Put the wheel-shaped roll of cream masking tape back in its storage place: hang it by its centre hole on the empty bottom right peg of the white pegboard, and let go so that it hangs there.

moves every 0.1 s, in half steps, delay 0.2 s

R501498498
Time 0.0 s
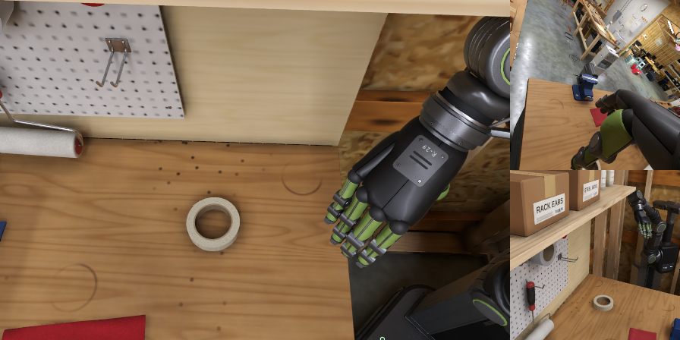C562 R540611287500600500428500431083t516498613i525600610m507602614r489602610l471598591e603615274

hold
Rr499492502l500498501
Rr498467499l501481506
Ri501500500r499447480l502457498
Rr500455457l503450477
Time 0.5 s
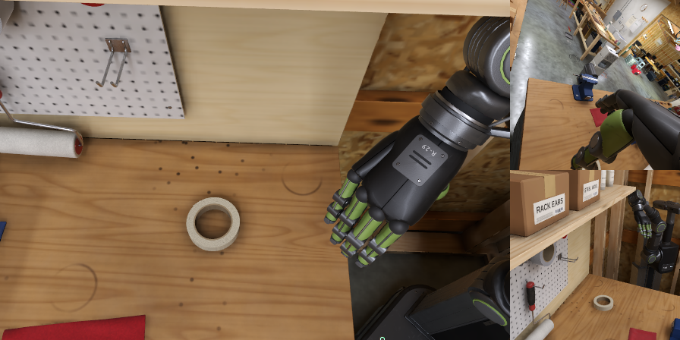C562 R540611287500600500428500431083t516498613i525600610m507602614r488600611l471597591e603615274

Rr501477456l503466463
Rr501497472l501488469
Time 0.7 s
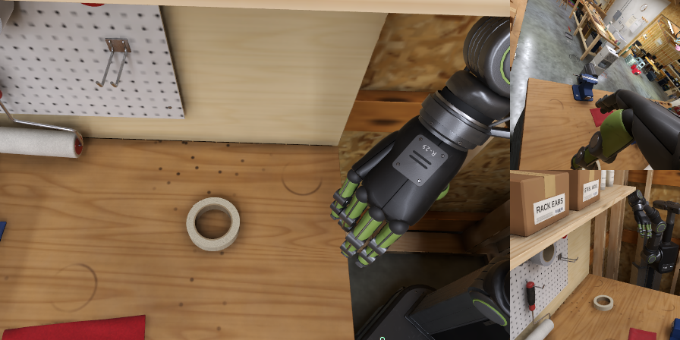C562 R540611287500600500428500431083t516498613i525600610m507602614r487580612l471587595e603615274

Rr500501490
Rr500500497
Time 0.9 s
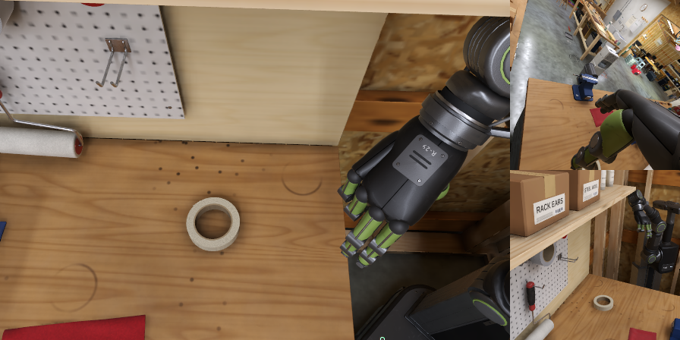C562 R540611287500600500428500431083t516498613i526600610m507602614r488545574l474544574e603615274

R497514496500506500500t500506500i500495502m500494500l500500498
R489536495500514500500t500512500i500490503m500488500r500500499
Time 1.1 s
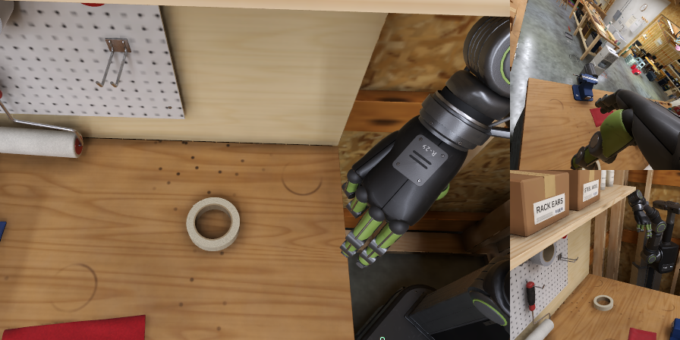C562 R540611287500600500428500431083t516498613i526600610m507602614r488546565l474544560e603615274

R475560497500524500500i500490503m500488500
R461578504500534500500t500510500i500490502m500488500e504514440
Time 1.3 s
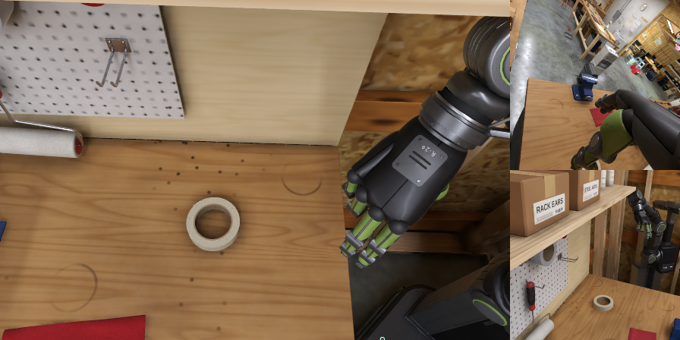C562 R539612287500600500427500432083t516499613i526599610m507601614r488546564l474544559e603615273

R449590514500540500500t500511500i500489502m500488500e483520432
R446590521502542501500t500511500i500490501m500488500e474524442
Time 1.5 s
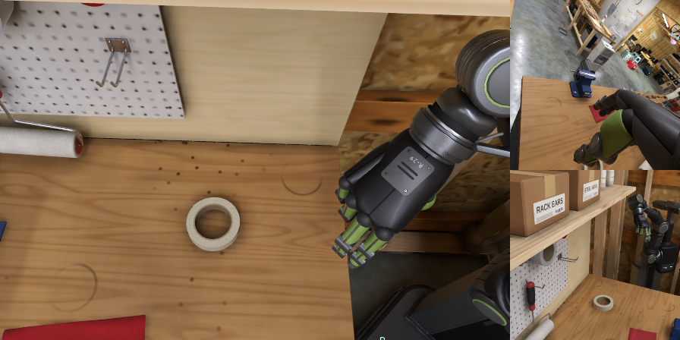C562 R538616286500600500423500436072t516506614i526594612m507594614r488546564l474544558e605615269

R443586527502540501500t500510500i500491501m500495500e472522456
R444582529502540501500t500502500i500498500m500496500e469520468
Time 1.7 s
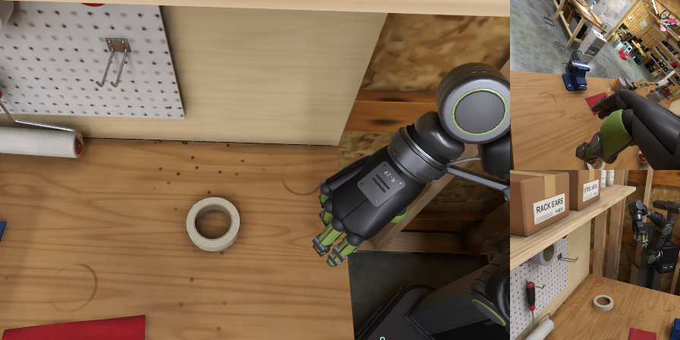C562 R534624287500600499416500446061t516511614i526588613m506587614r488546564l474544558e604617262

R443580533502540501500t500503500i500498500e464520474
R440580534500542500500t500503499m500497499e459522479
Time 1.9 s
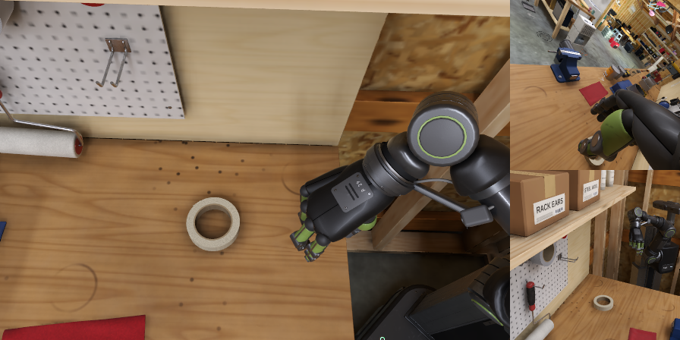C562 R528634290500600500409500459047t516518614i526581614m506580614r488546564l474544558e601620257

R439578536500540500500t501514497i499495500m500493499r500500498l501500499e455522483
R440580538502540501500t500502500i499500500m500499500r501500500l501500500e454522490
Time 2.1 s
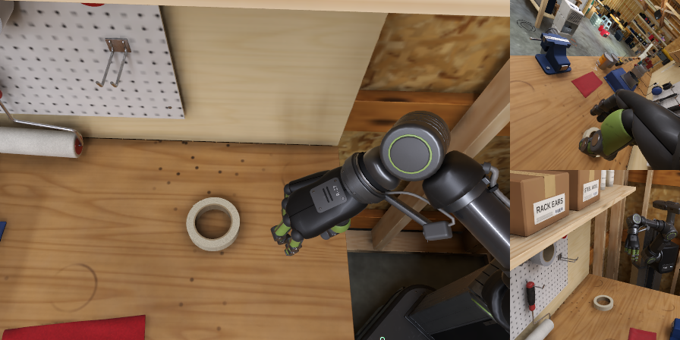C562 R520644294500600500403500476042t516520614i526578614m506578614r488546564l474544558e598622254

R442580539502540501500i500502500m500501501r500500501e456522495
R444580540501542503500r500500501e453526496
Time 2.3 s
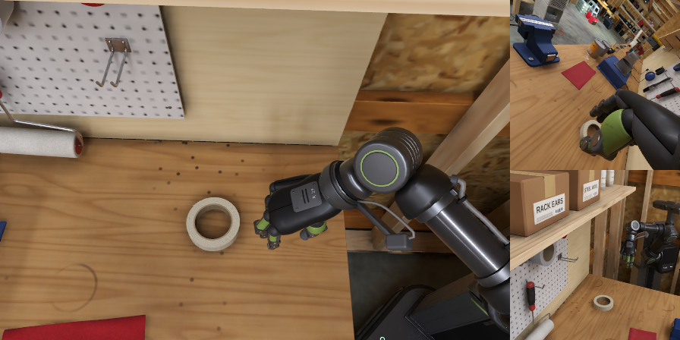C562 R514652298501600500401501490035t516524613i525575614m506576614r488546563l474544558e593624253

R444580540499542502500e446532497
R446582539499540502500e442538497
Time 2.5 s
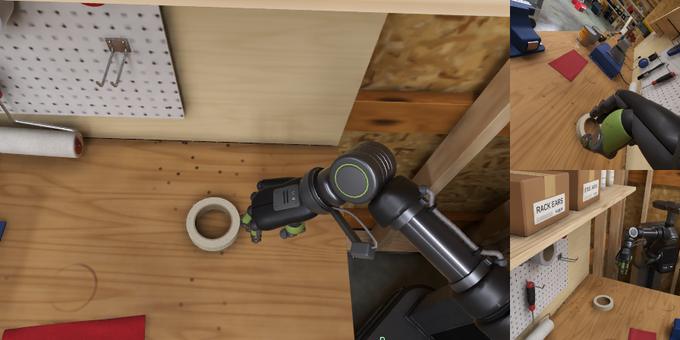C562 R508661302501600500400501504033t516526613i525575614m506576614r488546563l475544558e589626252

R451586539500540500500
R456588537502540501500
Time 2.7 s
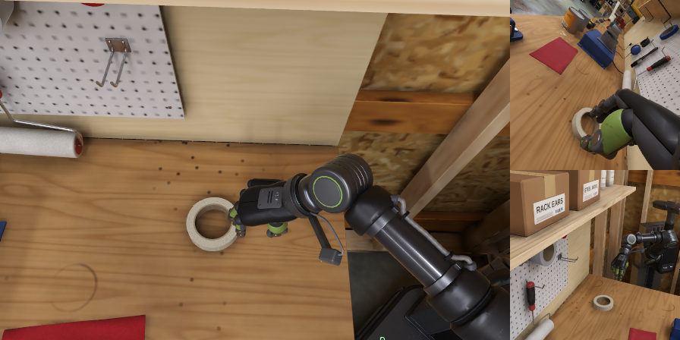C562 R504667305500600500401500515036t516524613i525575614m506577615r488546564l475544558e583629252

R466580530501536503500
R479568521501530503500
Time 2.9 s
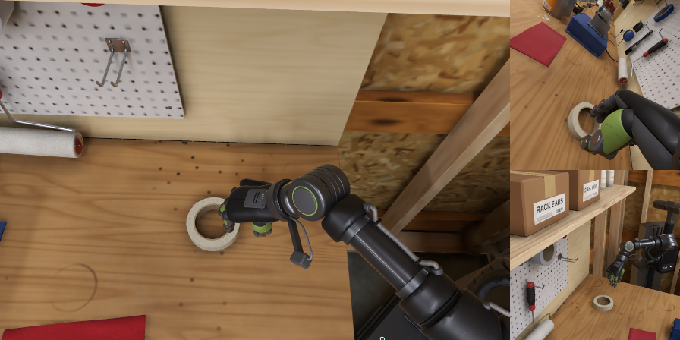C562 R497678311501600500405501532036t516523613i525576614m506577615r488546564l475544558e577633251

R490544511499518502500
R498520504500508500500
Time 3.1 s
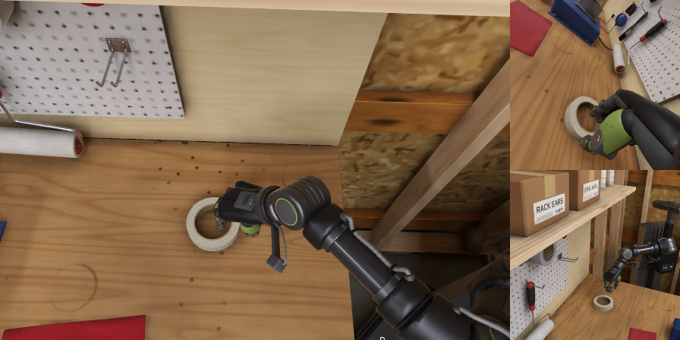C562 R493687314500600500411500545037t516523613i525576614m506577615r488546564l475544558e573638251

hold
hold
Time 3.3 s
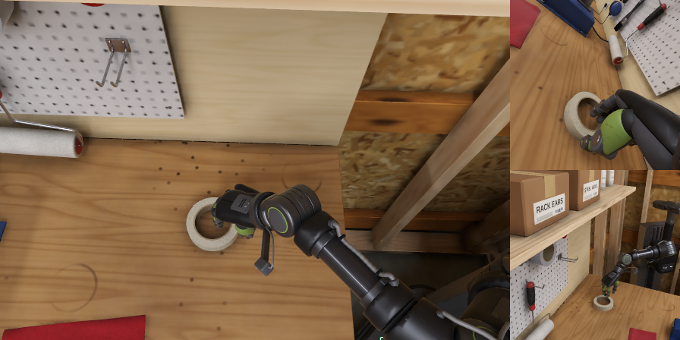C562 R492691315500600500414500551037t516523613i525576614m506577615r488546564l475544558e571641251

hold
hold
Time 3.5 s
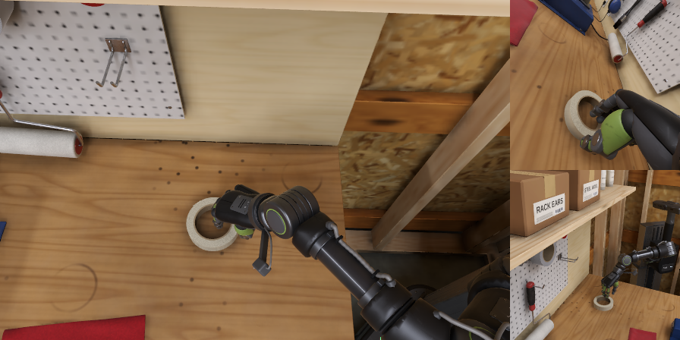C562 R492693316500600500415500552037t516523613i525576614m506577615r488546564l475544558e570641251

hold
R502496496
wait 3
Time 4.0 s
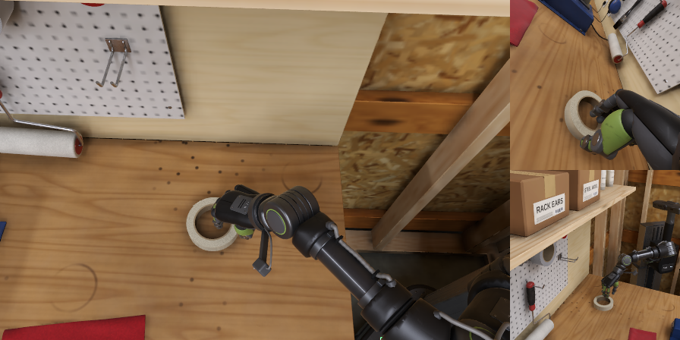C562 R492692316500600500415500552037t516523613i525576614m506577615r488546564l475544558e570641250

R502512501e495508497
R504524502499500502500
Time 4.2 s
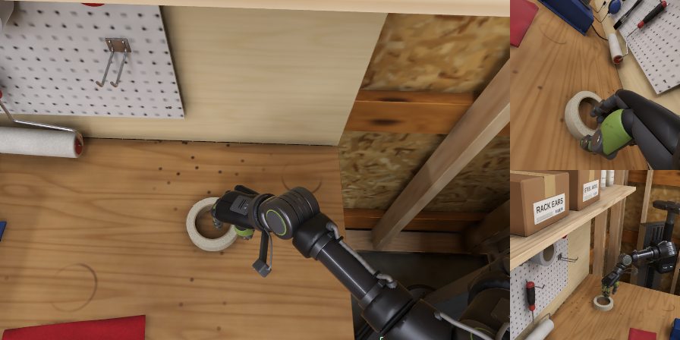C562 R492692315500600500415500552037t516523613i525576614m506577615r488546564l475544558e570641250

R504534502
R503536499t500504500i500497500m500496500
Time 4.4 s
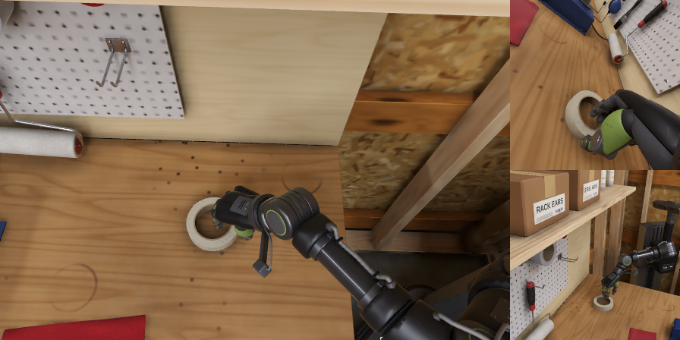C562 R492694316500600500415500552037t516523613i525576614m506577615r488546564l475544558e570641250

R503530499t500506500i500495500m500494500
R501522498t500506500i500495500m500494500
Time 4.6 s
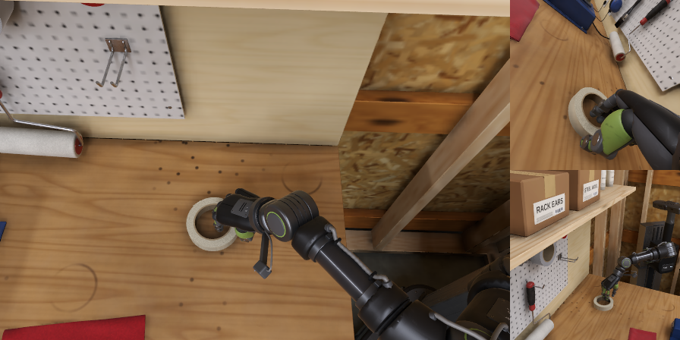C562 R492697316500600500415500552036t516523613i525576614m506577615r488546564l475544558e570642250

R503510499t500505500i500495500m500494500
R503504499t500504499i500498500m500497499
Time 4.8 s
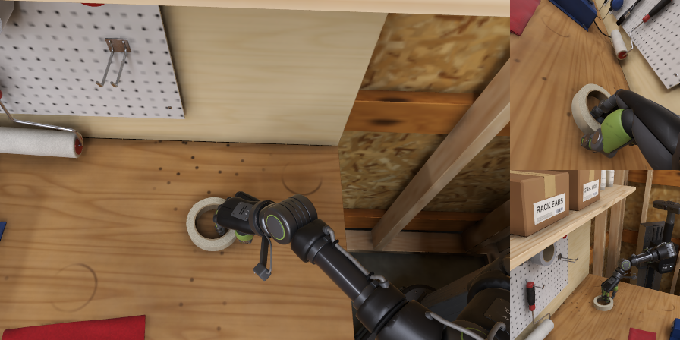C562 R492700316500600500415500552031t516526613i525573614m506574615r488546564l475544558e569642250

Rt501514496i500493499m500492498r500500498l500500499
Rt503522492i499489498m500489496l500500498
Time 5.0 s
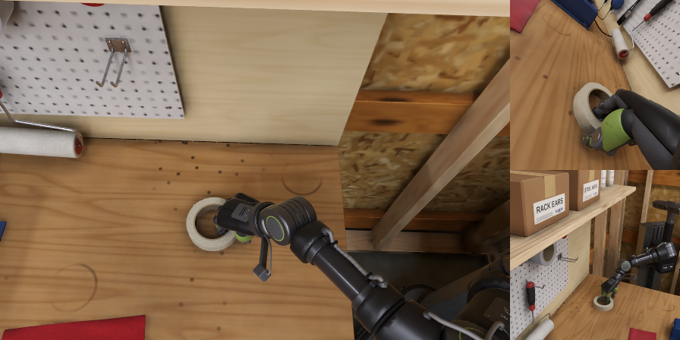C562 R492702316500600500415500552024t516530613i525570614m506570615r488546564l475544558e569643250

Rt504530485i498484496m499485494r500500497
Rt503523489i499488497l500500498
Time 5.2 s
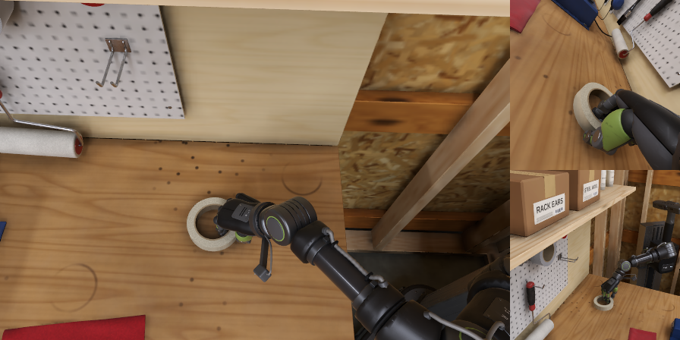C562 R492702316500600500415500552015t516536612i525566613m507567614r488546563l475544557e569643250

Rt503524489i499488497m499486495r500500498l500500498
Rt504523489r500500498
Rr500500498l500500498
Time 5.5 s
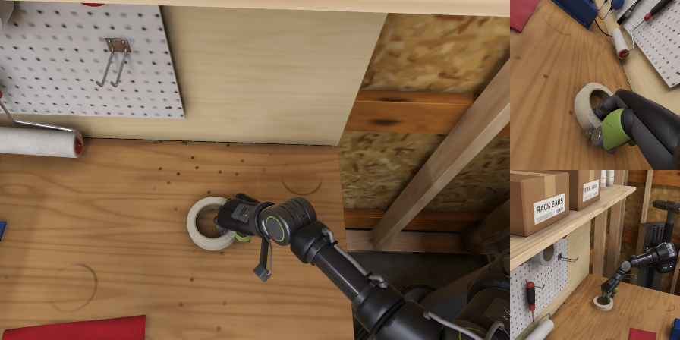C562 R492702316500600500415500552011t516538611i525565613m506566613r488546561l474544556e569643250

Rt504524488r500500498
hold
R501488498504500500500r500500498l500500498
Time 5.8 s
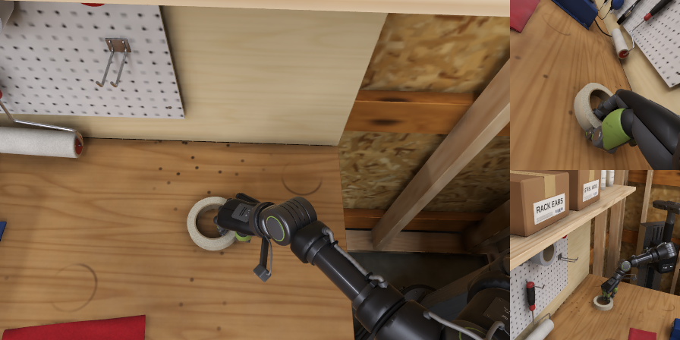C562 R492702316500600500415500552011t516538612i525564613m506565614r488546560l474544554e569643250

R499474497513500500500
R493456497524498500500
